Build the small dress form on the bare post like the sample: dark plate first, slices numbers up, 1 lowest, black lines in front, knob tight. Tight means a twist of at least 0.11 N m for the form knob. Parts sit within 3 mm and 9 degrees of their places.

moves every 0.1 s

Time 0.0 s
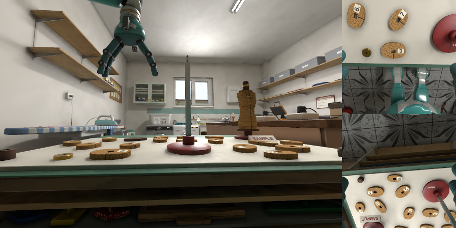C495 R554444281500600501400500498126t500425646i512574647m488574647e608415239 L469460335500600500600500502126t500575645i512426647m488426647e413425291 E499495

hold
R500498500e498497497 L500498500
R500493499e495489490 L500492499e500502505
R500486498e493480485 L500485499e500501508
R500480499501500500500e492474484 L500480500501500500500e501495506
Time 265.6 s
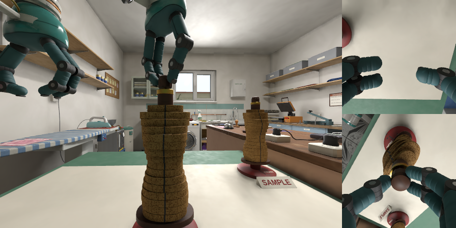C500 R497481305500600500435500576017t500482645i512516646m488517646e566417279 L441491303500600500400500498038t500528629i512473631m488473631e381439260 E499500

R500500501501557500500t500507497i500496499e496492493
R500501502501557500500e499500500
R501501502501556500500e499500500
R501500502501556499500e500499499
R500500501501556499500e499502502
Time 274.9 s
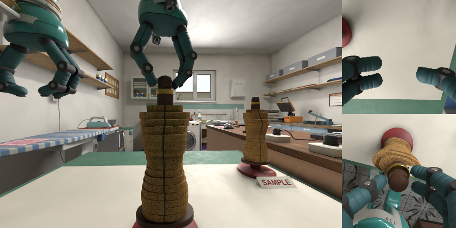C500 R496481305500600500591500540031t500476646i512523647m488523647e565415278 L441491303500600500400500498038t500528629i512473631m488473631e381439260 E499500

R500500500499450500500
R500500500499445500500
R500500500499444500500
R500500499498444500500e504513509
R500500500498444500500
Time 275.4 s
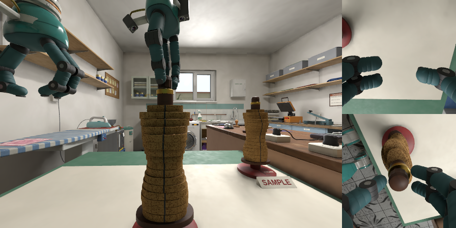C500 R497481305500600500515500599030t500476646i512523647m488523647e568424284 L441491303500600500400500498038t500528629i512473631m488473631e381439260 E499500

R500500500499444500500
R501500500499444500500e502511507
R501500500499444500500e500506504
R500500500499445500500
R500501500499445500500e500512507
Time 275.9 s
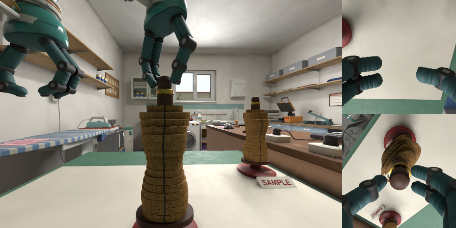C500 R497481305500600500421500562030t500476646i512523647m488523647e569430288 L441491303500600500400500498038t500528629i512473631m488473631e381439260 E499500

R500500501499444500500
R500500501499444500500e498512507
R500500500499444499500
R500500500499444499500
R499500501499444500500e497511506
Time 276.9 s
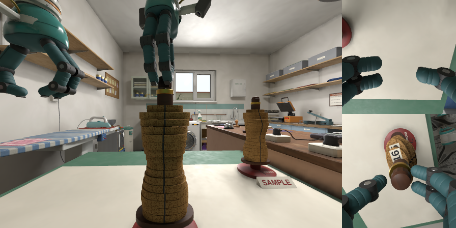C500 R497481306500600500489500401030t500476646i512523647m488523647e568441294 L441491303500600500400500498038t500528629i512473631m488473631e381439260 E499500

R500500500499444500500
R499500500499444500500e500499500
R499501500499445500500e499498499
R499499499499445500500
R500500499499457500500
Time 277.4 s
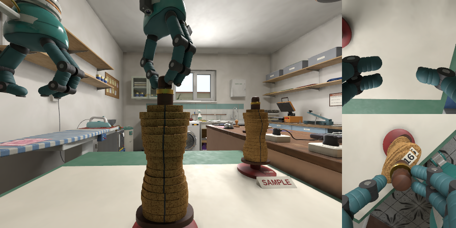C500 R496481305500600500581500441030t500476646i512523647m488523647e567442294 L441491303500600500400500498038t500528629i512473631m488473631e381439260 E499500

R500500500500479500500
hold
hold
R500500500500500500500
hold
Rt500506500i500494500m500494500
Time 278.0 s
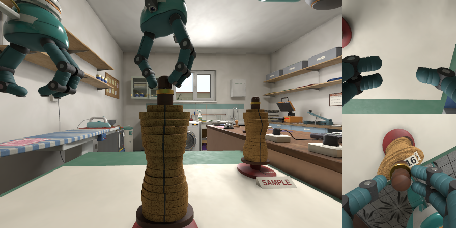C500 R496481305500600500590500457030t500476646i512523647m488523647e567444295 L441491303500600500400500498038t500528629i512473631m488473631e381439260 E499500

hold
Rt500506500i500494500m500494500
Rt500506500i500494500m500494500
Rt500502499i500498499m500497499
Rt500505498i500496498m500495498
Rt500508496i500494497m500493497
hold
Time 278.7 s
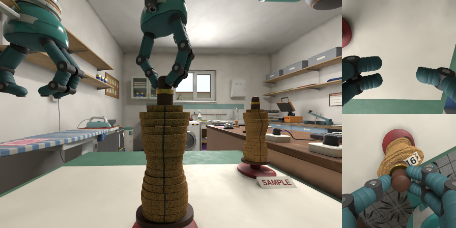C500 R496482305500600500590500457017t500483645i512516646m488517647e567444295 L441491303500600500400500498038t500528629i512473631m488473631e381439260 E499500

R500500500500513500500t500509497i500493498m500492497e500494498
R500500500501535500500
R500499500501550500500
R500499501501555500500e502488494
R500500500501556500500
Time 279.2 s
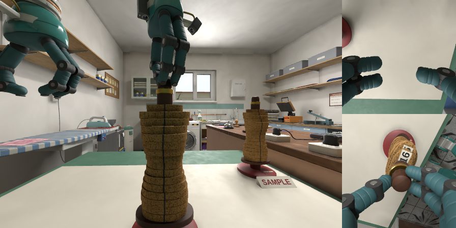C500 R497482306500600500535500406016t500483645i512516647m488517647e568440293 L441491303500600500400500498038t500528629i512473631m488473631e381439260 E499500

R500500500501556500500e503486493
R501500500501556500500
R500500500501556500500
R500500500501556500500e500487493
R500500500502556500500
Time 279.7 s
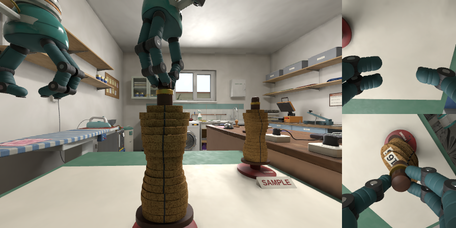C500 R497482305500600499444500417016t500483645i512516646m488517646e568433290 L441491303500600500400500498038t500528629i512473631m488473631e381439260 E499500

R500500500502556500500e501485491
R500500501501556500500
R500500501501556500500
R500500501502556500500e499486491
R500500501502556500500
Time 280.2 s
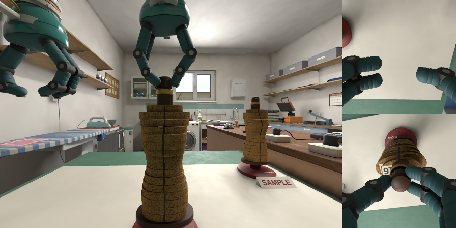C500 R497482305500600500402500518016t500483646i512516646m488517646e568426285 L441491303500600500400500498038t500528629i512473631m488473631e381439260 E499500

R500500501501556500500e496484489
R500500501501556500500
R501500501501557500500
R501500501501556500500e496486489
R501500501501556500500
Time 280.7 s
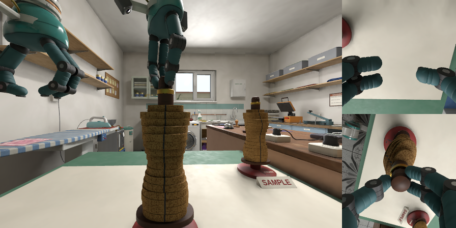C500 R497482305500600500458500591016t500483646i512515646m488516646e566418280 L441491303500600500400500498038t500528629i512473631m488473631e381439260 E499500

R500500501502556499500e497492493
R500501501501556499500
R501500502501556500500e498498498
R501500502501556500500e501502502
R501500501501556499500e501502502
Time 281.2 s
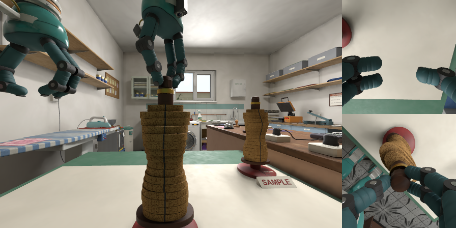C500 R496482305499600500566501575016t500483646i512515646m488516646e565416278 L441491303500600500400500498038t500528629i512473631m488473631e381439260 E499500

R501500501501556499500i500495498m500494498e499499499
R501500501501544499500t500505498i500498499m500497499
R502500501501521499500t500499500i500499500m500499500
Rt500499500i500501500m500501500
R502500501500501500500t500498500i500503500m500503500
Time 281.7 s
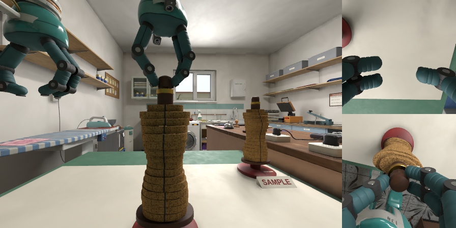C500 R496481305500600500594500533019t500480646i512516646m488517647e564415277 L441490303500600500400500498038t500528629i512473631m488473631e381439260 E499500

R501500501500500500500t500497500i500505500m500505500
Rt500496499i500506500m500505500
Ri500505500m500504500
hold
hold
hold
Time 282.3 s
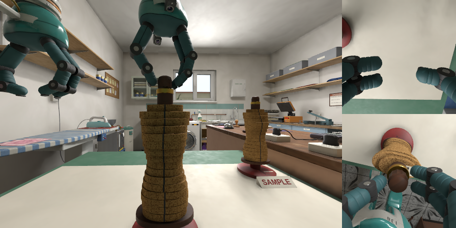C500 R496481305500600500594500533030t500475645i512522646m488523647e565415277 L441491303500600500400500498038t500528629i512473631m488473631e381439260 E499500

R500500499500487500500
R500500499499465500500
R500501499498450500500e505513511
R500501500499445500500
R500500500499444500500
